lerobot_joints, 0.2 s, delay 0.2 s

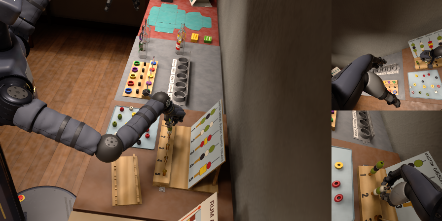R joints 66 32 -68 77 59 -57 15, 672 -133 979, 0 0 -100, 89 46 0, 12, tips 15 31 124, 24 59 126, 6 57 125, -10 43 56, -22 42 51. L joints 139 21 -88 80 100 -98 60, 490 54 1453, 0 0 -100, -100 0 0, 96, tips 15 12 123, 21 -106 124, 4 -106 125, -13 -107 122, -28 -104 102. Torso joints 772. Base. Camera 195 -1145 1977, 31 71 -64, 94 -33 9
{"right_j1.pos": 66.3, "right_j2.pos": 31.6, "right_j3.pos": -68.2, "right_j4.pos": 76.6, "right_j5.pos": 59.2, "right_j6.pos": -57.4, "right_j7.pos": 15.4, "right_grip.pos": 12, "right_thumb_x.pos": 14.7, "right_thumb_y.pos": 31.3, "right_thumb_z.pos": 124.2, "right_index_x.pos": 23.9, "right_index_y.pos": 59.1, "right_index_z.pos": 125.5, "right_middle_x.pos": 6.1, "right_middle_y.pos": 56.6, "right_middle_z.pos": 124.6, "right_ring_x.pos": -10.0, "right_ring_y.pos": 43.0, "right_ring_z.pos": 55.7, "right_little_x.pos": -21.9, "right_little_y.pos": 41.9, "right_little_z.pos": 50.6, "left_j1.pos": 138.8, "left_j2.pos": 21.1, "left_j3.pos": -88.2, "left_j4.pos": 80.2, "left_j5.pos": 99.9, "left_j6.pos": -97.7, "left_j7.pos": 60.0, "left_grip.pos": 100, "left_thumb_x.pos": 15.0, "left_thumb_y.pos": 12.0, "left_thumb_z.pos": 123.1, "left_index_x.pos": 21.1, "left_index_y.pos": -105.6, "left_index_z.pos": 124.2, "left_middle_x.pos": 4.0, "left_middle_y.pos": -106.2, "left_middle_z.pos": 125.3, "left_ring_x.pos": -12.5, "left_ring_y.pos": -106.9, "left_ring_z.pos": 121.5, "left_little_x.pos": -28.1, "left_little_y.pos": -104.4, "left_little_z.pos": 102.2, "t1.pos": 771.8, "forward.pos": 0.0, "left.pos": 0.0, "turn_left.pos": 0.0}

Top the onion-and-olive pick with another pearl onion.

{"right_j1.pos": 67.0, "right_j2.pos": 31.8, "right_j3.pos": -69.8, "right_j4.pos": 76.5, "right_j5.pos": 60.0, "right_j6.pos": -56.8, "right_j7.pos": 15.9, "right_grip.pos": 19, "right_thumb_x.pos": 14.6, "right_thumb_y.pos": 27.1, "right_thumb_z.pos": 124.4, "right_index_x.pos": 23.8, "right_index_y.pos": 62.8, "right_index_z.pos": 125.7, "right_middle_x.pos": 6.2, "right_middle_y.pos": 60.2, "right_middle_z.pos": 124.7, "right_ring_x.pos": -10.1, "right_ring_y.pos": 43.3, "right_ring_z.pos": 55.6, "right_little_x.pos": -21.5, "right_little_y.pos": 41.9, "right_little_z.pos": 50.6, "left_j1.pos": 138.8, "left_j2.pos": 21.0, "left_j3.pos": -88.2, "left_j4.pos": 80.0, "left_j5.pos": 99.9, "left_j6.pos": -97.7, "left_j7.pos": 59.9, "left_grip.pos": 100, "left_thumb_x.pos": 15.0, "left_thumb_y.pos": 12.0, "left_thumb_z.pos": 123.1, "left_index_x.pos": 21.1, "left_index_y.pos": -105.6, "left_index_z.pos": 124.2, "left_middle_x.pos": 4.0, "left_middle_y.pos": -106.2, "left_middle_z.pos": 125.3, "left_ring_x.pos": -12.5, "left_ring_y.pos": -106.9, "left_ring_z.pos": 121.5, "left_little_x.pos": -28.1, "left_little_y.pos": -104.4, "left_little_z.pos": 102.2, "t1.pos": 771.2, "forward.pos": -0.1, "left.pos": 0.0, "turn_left.pos": 0.0}
